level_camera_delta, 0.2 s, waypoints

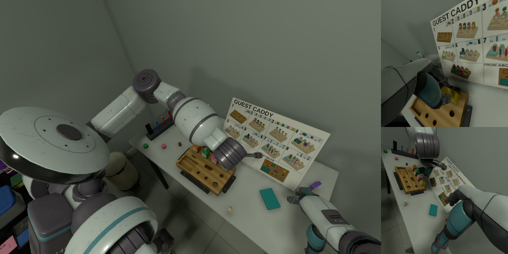R 234 570 107, -1 100 0, 10 0 99, 119, tips 21 -14 152, 30 130 154, 6 130 155. L 75 707 415, 0 100 0, 9 0 -100, 18, tips 22 -37 153, 34 -75 155, 9 -76 155. Camera 1634, -10 74 66, 99 13 0

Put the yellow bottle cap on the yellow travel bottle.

R500500500t500500500i500500500 L499508500500500500486t500486496i499507498m500507497
